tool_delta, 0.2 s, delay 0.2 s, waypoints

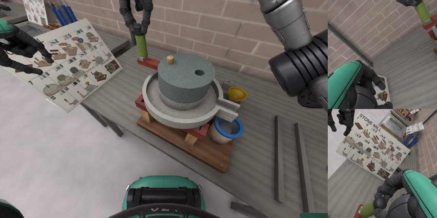R -66 116 343, -5 100 -1, -84 -4 54, 13, tips 13 33 123, 25 61 125, 6 61 125, -10 43 56, -22 42 51. L -330 175 267, 11 97 23, -41 26 -88, 13, tips 15 -27 124, 15 -68 125, 7 -43 74, -10 -40 66, -22 -39 59. Base. Head 0 42. Camera 470, 0 82 57, 100 0 0

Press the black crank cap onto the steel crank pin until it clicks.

R499499512502500500487t505526490i496484494m499488495r500500499l501499501 L499499501500500500501t500500500i500499499m500500500r500500500l500500499 B500500500 E501500
